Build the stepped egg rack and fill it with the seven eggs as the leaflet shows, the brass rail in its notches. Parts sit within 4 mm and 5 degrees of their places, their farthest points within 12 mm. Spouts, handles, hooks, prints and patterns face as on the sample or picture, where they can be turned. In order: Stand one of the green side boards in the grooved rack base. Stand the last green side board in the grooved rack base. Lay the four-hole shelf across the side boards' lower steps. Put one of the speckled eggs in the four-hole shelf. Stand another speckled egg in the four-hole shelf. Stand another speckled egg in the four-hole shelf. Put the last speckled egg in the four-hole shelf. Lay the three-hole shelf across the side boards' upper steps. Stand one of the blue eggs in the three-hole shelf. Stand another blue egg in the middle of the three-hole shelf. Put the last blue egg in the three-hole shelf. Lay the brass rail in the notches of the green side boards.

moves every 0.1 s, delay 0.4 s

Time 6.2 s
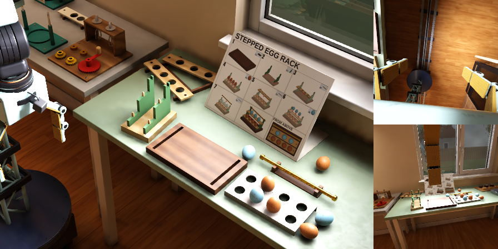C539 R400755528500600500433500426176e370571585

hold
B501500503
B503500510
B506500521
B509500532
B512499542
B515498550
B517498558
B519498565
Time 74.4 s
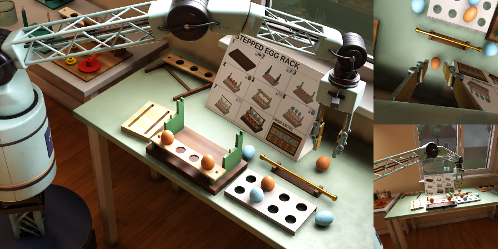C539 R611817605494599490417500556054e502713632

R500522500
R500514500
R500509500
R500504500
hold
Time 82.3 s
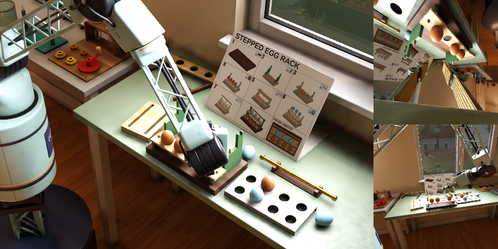C539 R515796599503554584400501503053e449665577

R534504486479500499500
R534503486479500499500
R535504487479500499500
R534506486479501499500
R533510486479500499500
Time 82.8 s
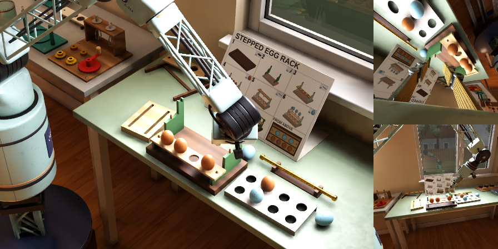C539 R533797591502580560400501502053e452658590

R532513487478500499500
R530518489479500499500
R525520491481500499500
R518524492484500499500
R511527495488500499500
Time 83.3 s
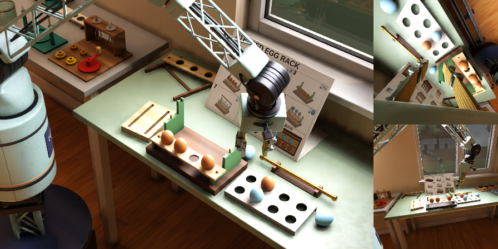C539 R551800582500596528400500501053e459658602

R506523497493500499500
R502516499496500499500
R499508499
hold
R499501500500500500500
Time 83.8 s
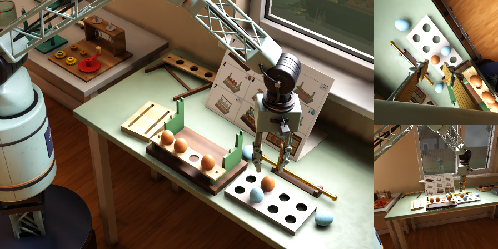C539 R562811578500600502400500501053e468663612

hold
hold
R500504500
R500509499
R500518499
R499525499
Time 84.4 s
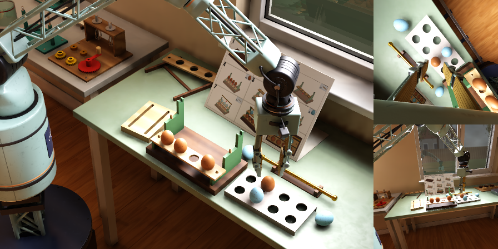C539 R562814578500600500400500501053e469664612

R500526500
R500523500
R500516500
R500510500
R500504500
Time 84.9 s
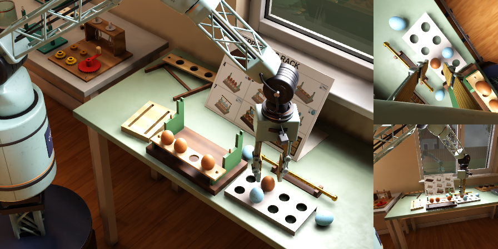C539 R562821578500600500400500501053e472668611

hold
hold
R500499500500500500487
R500500500
hold
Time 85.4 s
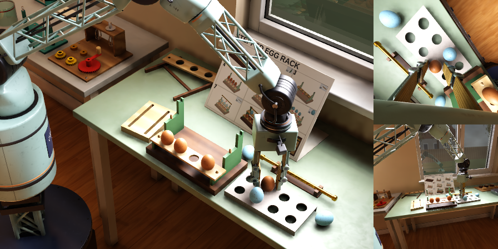C539 R562829578500600500400500501053e475672610

hold
hold
hold
R500494500500500500497
R500486500
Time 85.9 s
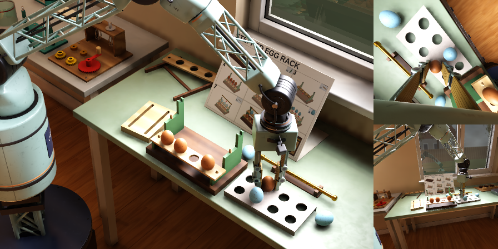C539 R562829578500600500400500501042e475672610

R499473500500498500500
R497462501500496500500
R490453504500493500500
R481451508500491500500
R468459513500490501500
R458470516500490501500
R452483519501490501500
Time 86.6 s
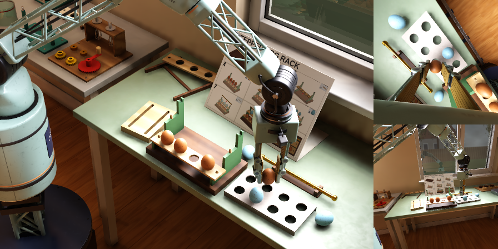C539 R561818578500600500400500498042e470666612

R449492521501490502500
R448498521501490502500
R447501521500490502500
R447505521501490503500
R449510521501490503500
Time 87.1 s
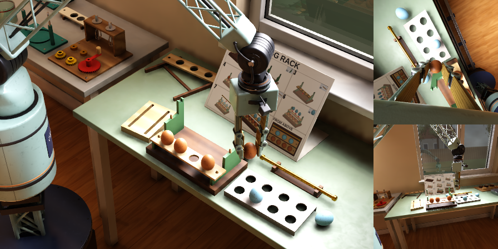C539 R543799585502600499402502479042e452645619

R455520518501491503500
R464528515501492503500
R479532509501495502500
R490529504501498502500
R497521501
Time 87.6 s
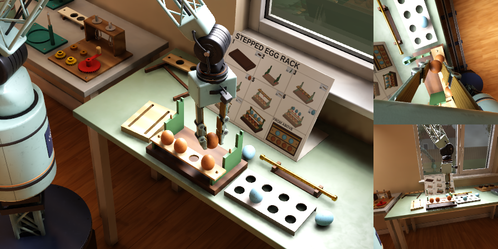C539 R516801597502600499408502461042e437631626

R500512500
R500505500
hold
R500501500
hold
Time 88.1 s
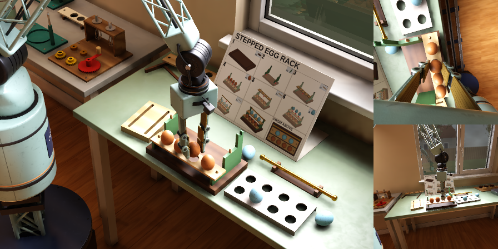C539 R505815602501600500411501454042e440634625

hold
R501503500
R502507501
R501507501
R500504500
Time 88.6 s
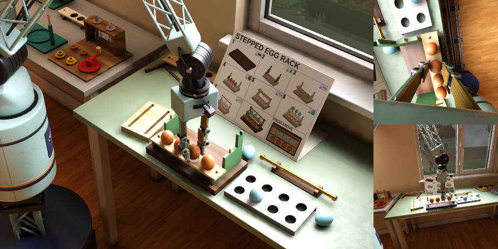C539 R505817602500600500411500454042e442635624

hold
R500501500
hold
hold
R500501500500500500511
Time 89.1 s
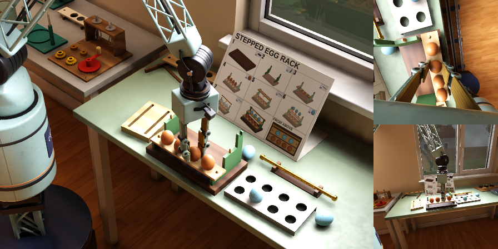C539 R505819602500600500411500454042e444636624

hold
hold
hold
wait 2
R500494500
R500487500
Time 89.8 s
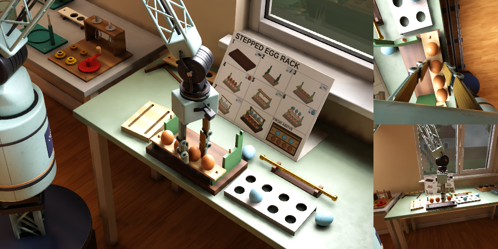C539 R505820602500600500411500454053e444637624

R500474501
R501465502
R504456507500499500500
R508454514500497500500
R515465527500496501500
R521482539500496501500
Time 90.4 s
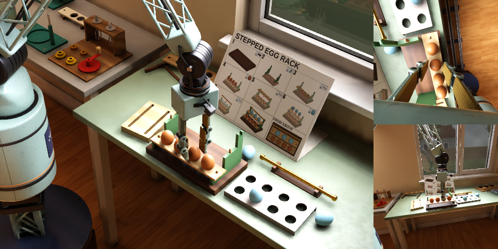C539 R505814602500600500411500454053e440633625

R521499548500496501500
R515506552501495500500
R508510554501495500500
R501510554501495500521
R496510554501495499500
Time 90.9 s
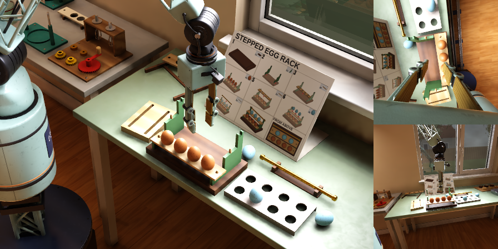C539 R512795613501600499414500450053e431626635

R493510554502496499500
R490510554502496500500
R489510554502495500500
R489510554502495500500
R489510554502495500500
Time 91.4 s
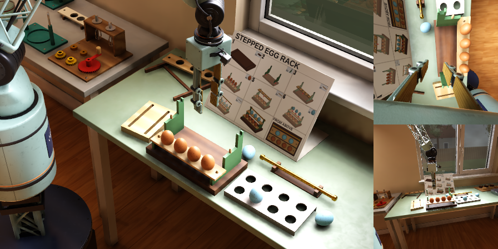C539 R516799642500600498418499442055e436627650

R488510554502495501500
R489510554502496501500
R490510554502496500500
R489510554502495500500
R489510554503495500500
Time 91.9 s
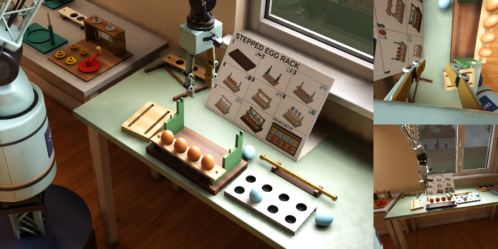C539 R512804671501600498424499435074e436628665

R489511554503495501500
R489510553502495501500
R489510554502496500500
R489510553502496500500
R489511552502495501500
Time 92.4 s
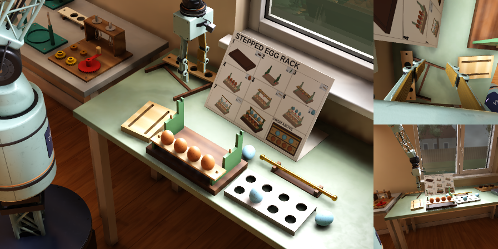C539 R506809700501600498429499429074e437630682

R490512551502496501500
R490512547502497500500
R492512538502498500500
R494511528
R496511517
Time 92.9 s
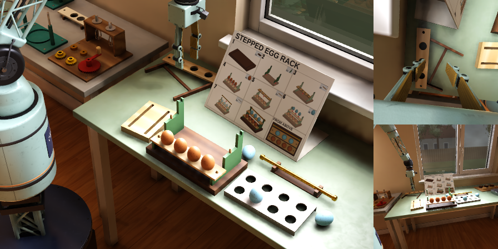C539 R502814729500600498435498424074e437635700

R498509509
R500505503502499500500
hold
hold
hold
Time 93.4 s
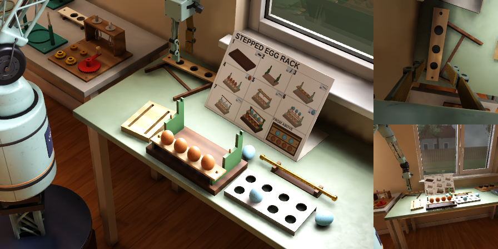C539 R498820747500600498438498422074e438640712

R500505500
R501512500501499501500
R501521500
R500525500
R499520501
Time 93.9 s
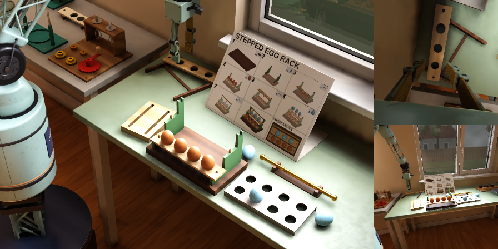C539 R498821748500600499438500421074e439641712

R500512500
R500505500
hold
hold
hold
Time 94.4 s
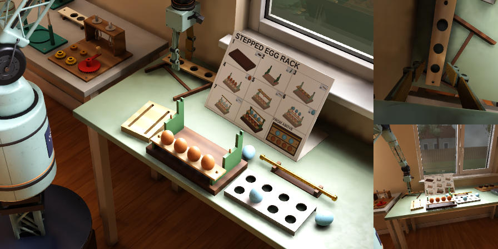C539 R498831748499600500439499421074e445647715

R500500500500500500473
hold
hold
hold
hold
hold
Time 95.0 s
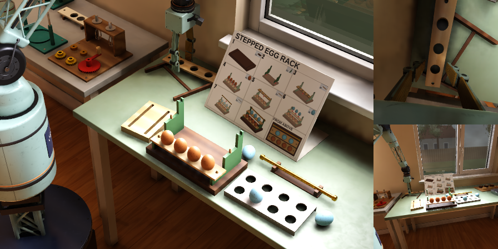C539 R498832748500600500439500421074e446647715

hold
hold
R500494500500500500490
R498488499
R489481492
R478478485
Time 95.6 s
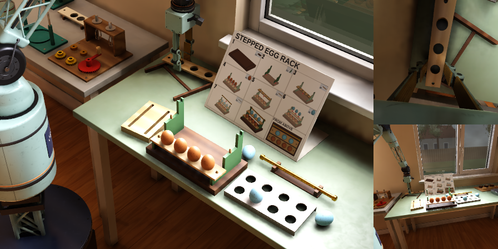C539 R498832748500600500439500421055e446647715

R466479478500501500500
R459483472
R460485466
R466484460499501502500
R478483455
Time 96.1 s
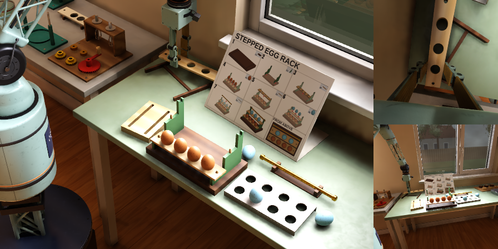C539 R493825745500600501439501421055e439641711

R489480450498501502500
R501479449
R509479449
R514480449497501501500
R516480449
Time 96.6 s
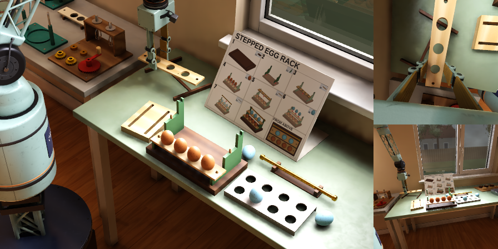C539 R475816726502600502438503422055e425627698

R517480450497501500500
R518480450
R518480450498501499500
R518480450497502499500
R518480450
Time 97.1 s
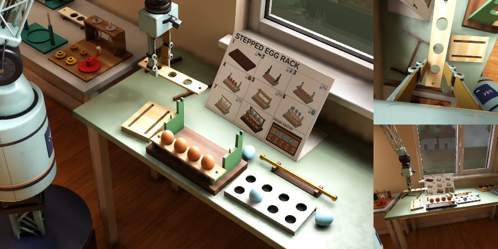C539 R478804699500600502437502423055e419619678

R518480450497501500500
R517480449
R518481449
R518482449497501500500
R519485448
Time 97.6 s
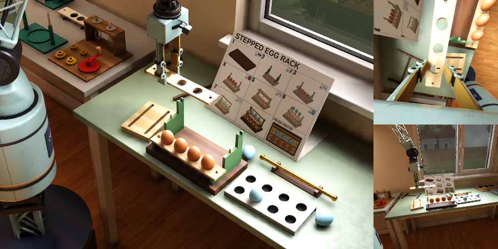C539 R486793672500600502435502424055e414616663

R518496449497501499500
R517510452
R513527465498501499500
R508539479
R504540492
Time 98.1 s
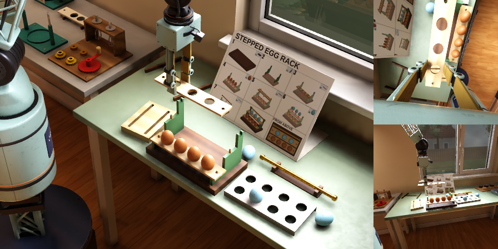C539 R495783644500600502434501425055e412615651

R501532498
R500521500
R501512500
R500505500
R501503500
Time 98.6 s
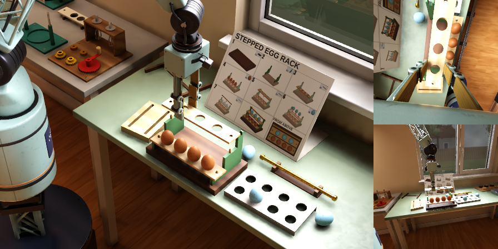C539 R500797628500600501433501426055e426622642

hold
hold
hold
hold
hold
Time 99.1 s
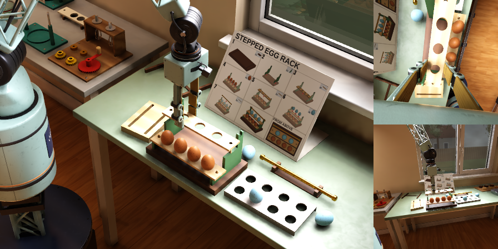C539 R500804628500600500433500425055e430625642

R500504500500501500500
R500508500
R500509500
R499508500
R500508500
R500509500
R500509500
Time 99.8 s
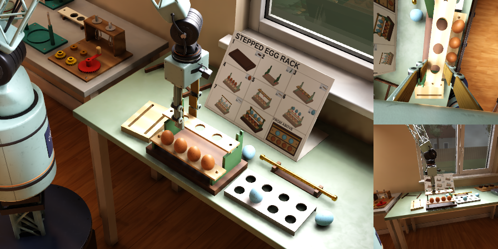C539 R500806628500600500433500426055e432625641

R500510500
R499511500
R499512500500500501500
hold
R499509500
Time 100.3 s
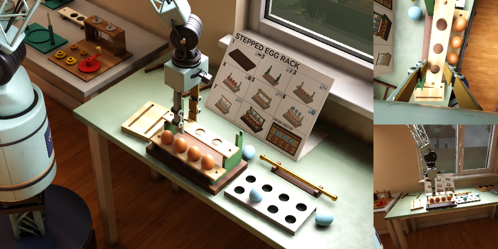C539 R500810628501600500433501426055e434627641

hold
hold
R499504500
R499499500
R499498500
hold
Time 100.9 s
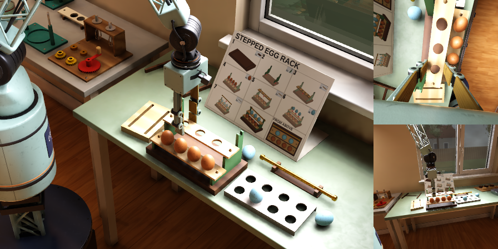C539 R500811628501600500432501426055e435628641

hold
R500499500
R500501500501500501510
R500501500501500501509
hold
hold
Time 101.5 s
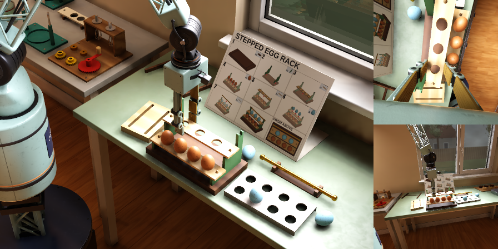C539 R500811628501600499432500426055e435628641

hold
hold
R500494500
R500486500
R500473499500499499500
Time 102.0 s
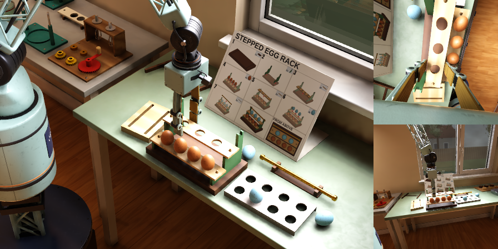C539 R500811628500600500432500426064e436628640

R502463498500497498500
R508454493501494496500
R517454487502491493500
R529466477502489492500
R538481469501488491500
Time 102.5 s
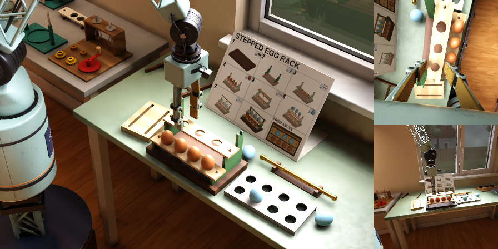C539 R500803628501600500433501426064e431625641

R544497465501488491500
R543506464501488490500
R545513464500489489500
R544514464499489488490
R544514464498489488500
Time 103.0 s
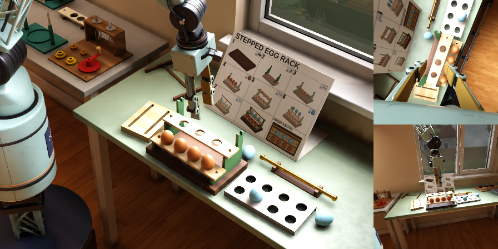C539 R514785617514599504449511415064e419619638

R544514464498489488500
R545514464498490487500
R544514464497490487500
R544514464497490487500
R544514465497490487500
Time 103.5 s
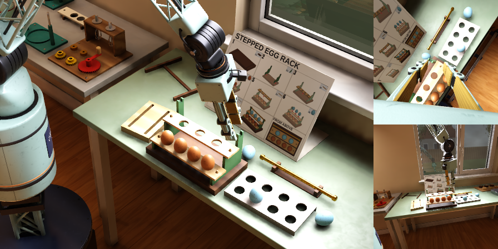C539 R536791597529595509472518406054e431628624

R544514464496490486500
R545514464496490486500
R544514463496491486500
R544513464496491486500
R544513465495492486500
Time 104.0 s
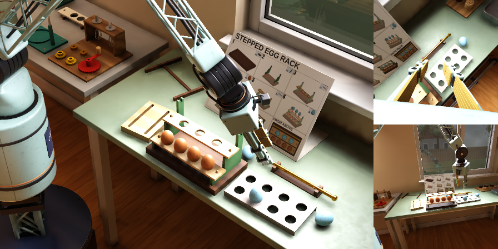C539 R559798578545588513495517402054e444641609

R544516465495492486500
R541519467495493487500
R537521469496494488500
R529522478497497491500
R520523483498499494500
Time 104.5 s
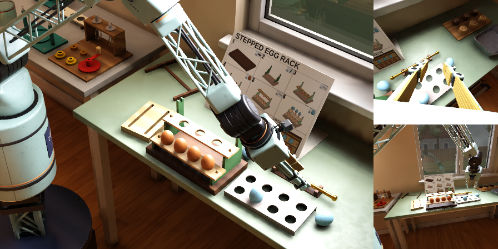C539 R582805559559579517516508402054e455659593

R511517492
R504512496
R501506500
R500505500
hold
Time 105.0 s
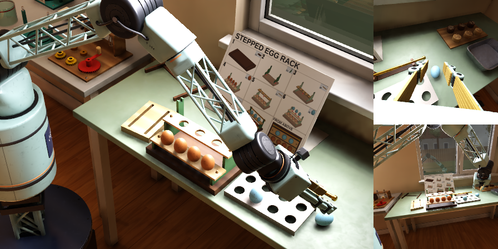C539 R597816546567572519526501404054e465679581

hold
hold
R501504500
R503508500
R504516501
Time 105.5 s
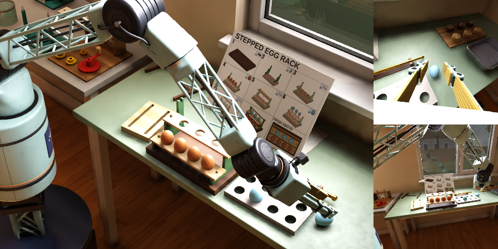C539 R598818545568571518525500403054e466681580

R505521501500501499500
R504522500
R501519500
R500513500
R500508499
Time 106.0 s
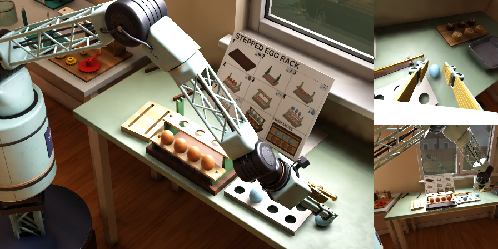C539 R599823546568571518525500403054e467684579

R500504497
R501501495
R502500494
R502500494
R501500494
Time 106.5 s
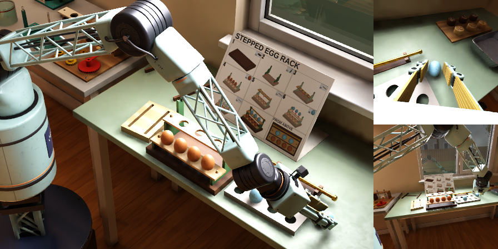C539 R600831545569570517524500403054e470690578

R501499495
R502500496
R501500497
hold
hold
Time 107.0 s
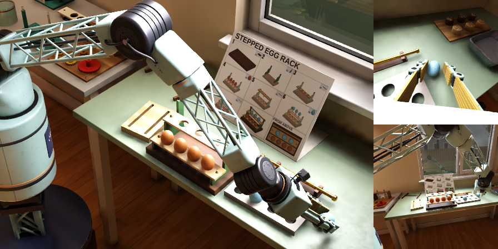C539 R600831542569571517525500403054e470691576

hold
R499500501500501500500
R496500502500503500500
R494501503500505500500
R493503503500506500500
